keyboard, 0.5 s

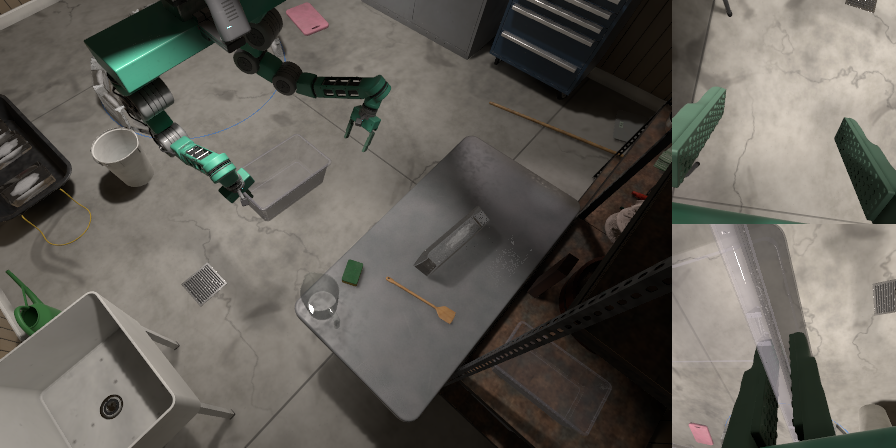R -346 1203 744, 15 98 15, -70 21 -69, 11. L 52 1255 1041, -32 90 -29, -71 -3 70, 90. Base. Camera 2233, -2 88 47, 100 2 0

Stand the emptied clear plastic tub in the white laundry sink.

R> x11 B 22 -25 -3.4
